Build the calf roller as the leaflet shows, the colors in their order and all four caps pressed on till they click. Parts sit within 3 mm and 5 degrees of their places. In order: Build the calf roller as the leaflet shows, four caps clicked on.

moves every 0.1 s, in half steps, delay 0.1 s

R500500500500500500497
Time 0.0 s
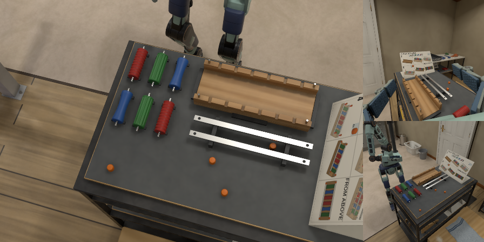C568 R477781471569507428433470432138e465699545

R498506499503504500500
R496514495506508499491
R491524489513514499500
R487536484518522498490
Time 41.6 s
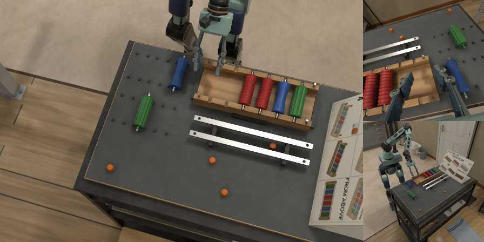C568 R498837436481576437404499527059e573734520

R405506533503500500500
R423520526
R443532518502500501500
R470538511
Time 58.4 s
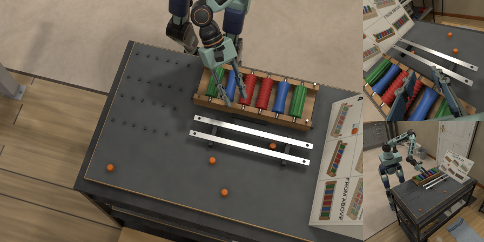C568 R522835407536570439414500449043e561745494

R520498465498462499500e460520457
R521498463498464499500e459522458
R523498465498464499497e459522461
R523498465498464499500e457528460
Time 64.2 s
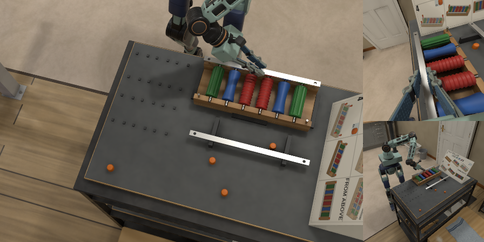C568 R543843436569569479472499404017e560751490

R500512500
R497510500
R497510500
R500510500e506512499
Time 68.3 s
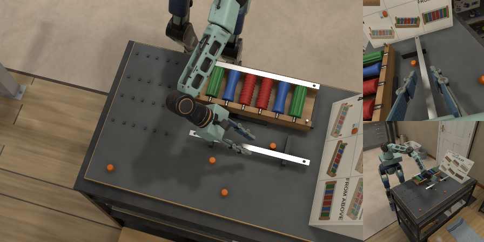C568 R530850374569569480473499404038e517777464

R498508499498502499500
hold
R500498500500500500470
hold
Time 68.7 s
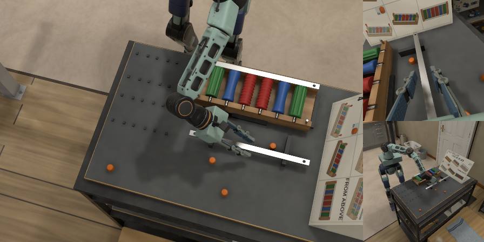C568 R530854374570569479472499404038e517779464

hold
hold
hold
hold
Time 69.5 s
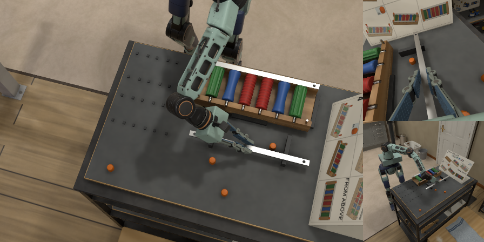C568 R530854374570569479472499404017e517779464

R503448517e533466509
R504444535
R509450563
R512460587
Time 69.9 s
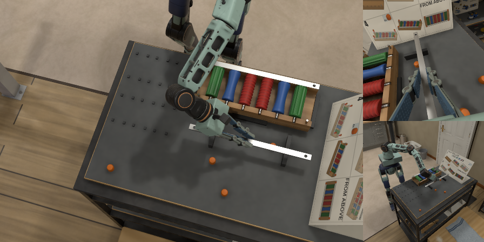C568 R530844377569569478472498404017e523771466

R514468598e577444537
R512472597e567456538
R509490577e545474527
R505508558
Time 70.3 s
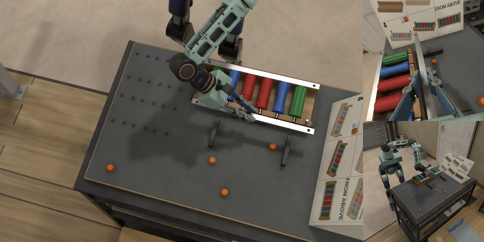C568 R533836396569569477471498404017e540758474

R504524532
R501532513
R500522503
hold
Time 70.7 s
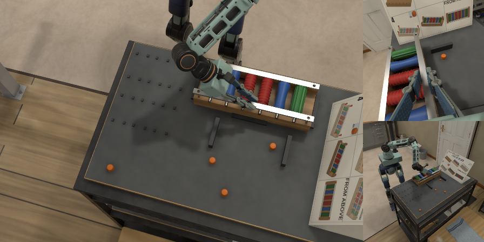C568 R533840405570569479472499404017e543758476

R500500500
hold
hold
R500500500
R500502500
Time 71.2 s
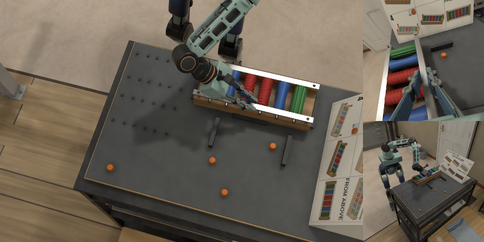C568 R533841405569569479472499404017e543758475

R500506500
R500510500
R500510500
R500510500
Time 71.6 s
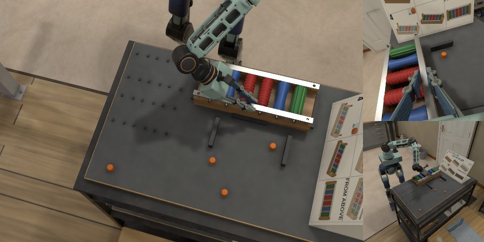C568 R534843405569569479472499404017e543759475

R499510502
R499512502
R500512500e503510500
R500510500e504510501
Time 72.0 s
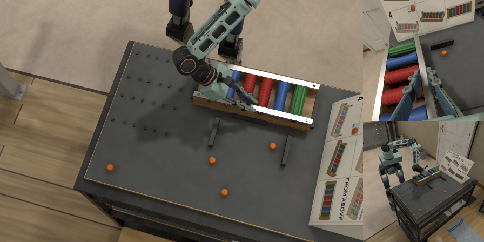C568 R534845405570569479472499404017e543760475

R500510500e503510500
R498508499
R498506499
hold
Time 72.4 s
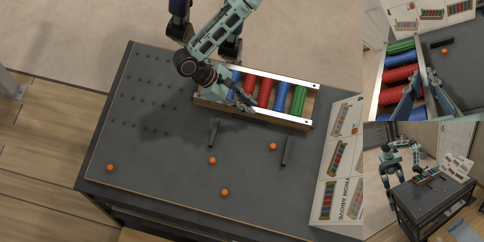C568 R534848405569569479472499404017e543763474

hold
R500502500500502500510
R500502500500502500509
hold
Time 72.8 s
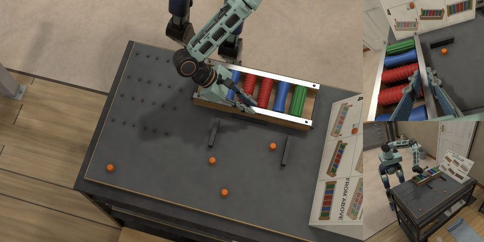C568 R534848405570569479472499404017e543763474

hold
hold
R500500500500500500500
hold
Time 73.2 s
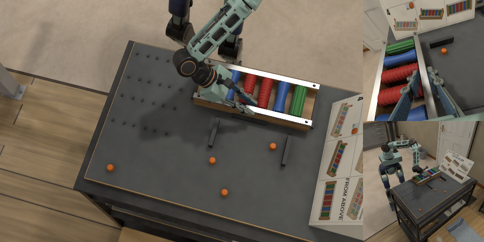C568 R533848405569569479472499404026e543763474

hold
R500490500
R500472500
R501452498
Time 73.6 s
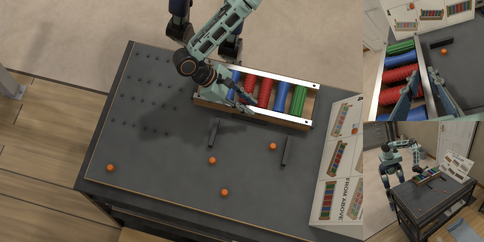C568 R533847405569569479472499404026e543762474

R505436493500504500500e510466514
R513448482500510500504
R526478464500518500500
R535504447500528500506
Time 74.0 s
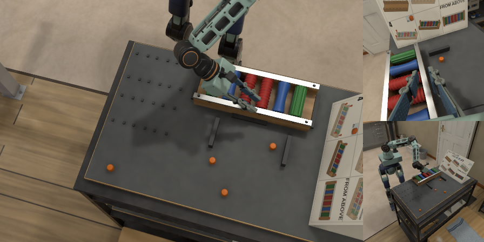C568 R535835402568569475466498406030e545755477

R542518437498534499500e532506518
R543522433498538499505e536512518
R544524431498540499500e538514519
R541530436498536499503e533520516
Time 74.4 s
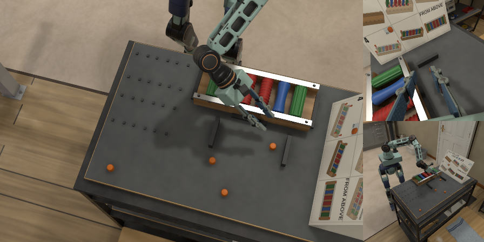C568 R544839388560568458444499417039e551756481

R534542446498532499500e528528513
R522550462498524499500e518530506
R508548481e508532499
R501536496499504502500
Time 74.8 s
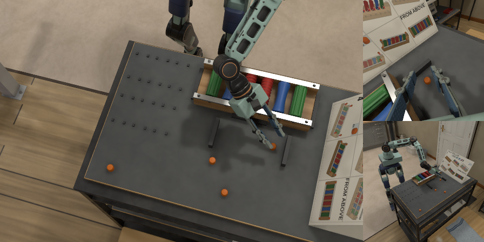C568 R551848377551567447429499430042e556761483

R499518502
hold
R500500500
hold
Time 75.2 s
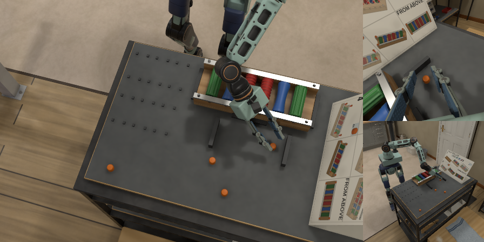C568 R551851377550567446428498431042e556764482

R500508500
R500524500
R501536498
R501538498
R500530500e497524493
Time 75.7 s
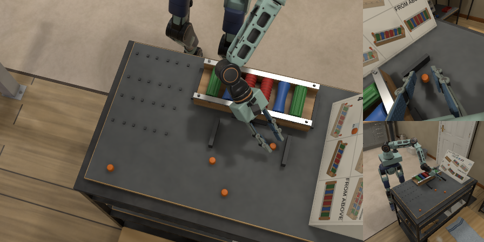C568 R551856377550567446428498431042e556767481

R497514500
hold
hold
R500500500500500500467
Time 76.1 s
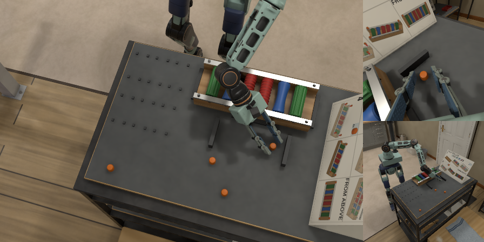C568 R551860377551567446428498431042e556770481

hold
hold
hold
R500500500
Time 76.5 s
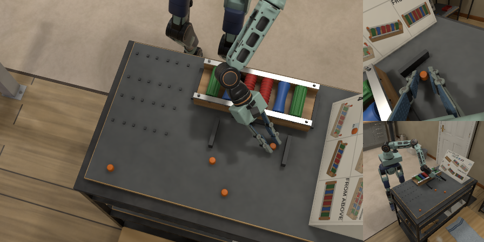C568 R551860377551567446428498431021e556770481

hold
hold
hold
hold
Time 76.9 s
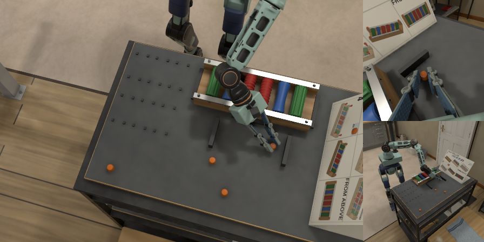C568 R551860377551567446428498431020e556770481

hold
Re491484496
Re472460487
R502500501e457446481
Re447440482
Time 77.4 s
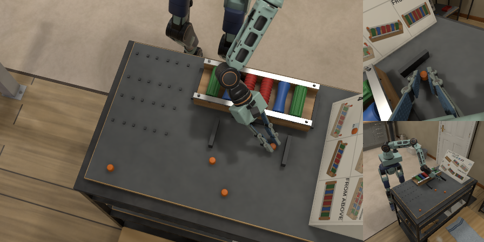C568 R551860377551567446428498431020e553766479

R502500501e442446481
Re441454483
R502500501e436456484
Re436462486
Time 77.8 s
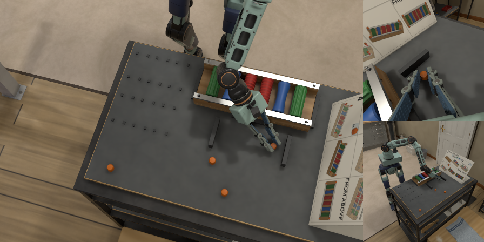C568 R551860377550567446428498431020e541754476

R502498501e432468486
Re430474487
R500498500500498500500e428480488
Re432488488
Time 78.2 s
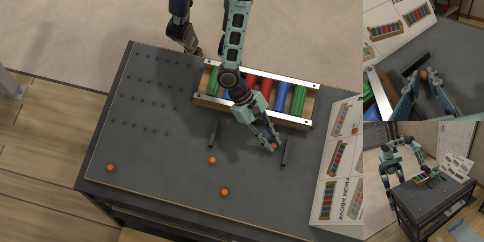C568 R551860377550567446428498431020e526746473

R501498498e431492490
Re430496492
R500498500e429500493
Re430506495
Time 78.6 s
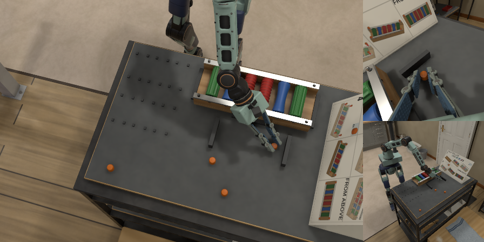C568 R551860377550567446428498431020e511744471

Re429512496
Re429516496
Re431520497
R502498501500498500500e434524500
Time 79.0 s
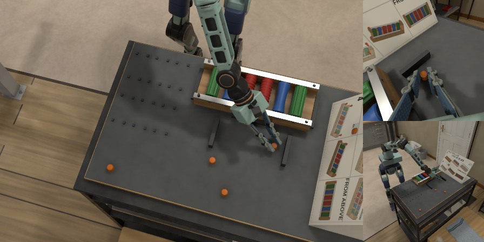C568 R551860377550568446428498431020e496746470

Re440528501
R500498500e451528500
R500500500e460524501
Re474516501
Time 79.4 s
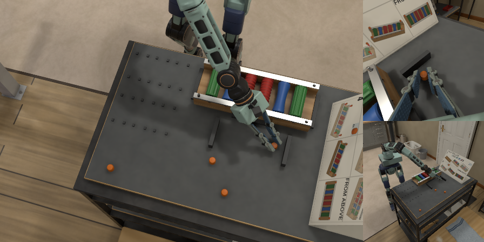C568 R551859377550568446428498431020e483752470

R500500500e482512502
R500486500
R502470501
R507452510500502500500
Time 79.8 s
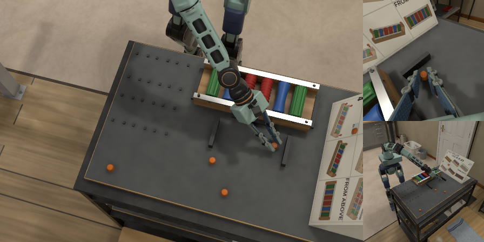C568 R551857377550567446428499431020e479754471

R517438522500504500500
R529442542500508500500e467472523
R546456562500512500500e441508517
R557460572498514499500e439530510
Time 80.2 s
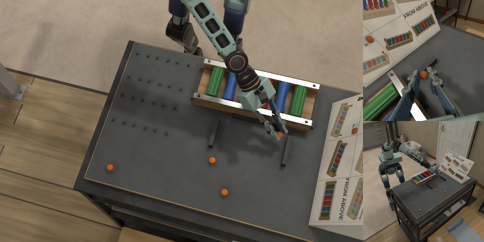C568 R556846384548568444425498434020e477745475

R557466575498514499500e468524504
R559470576498516499500e492516497
R559472576500516500500e513504492
R560472577500516500500e530494489
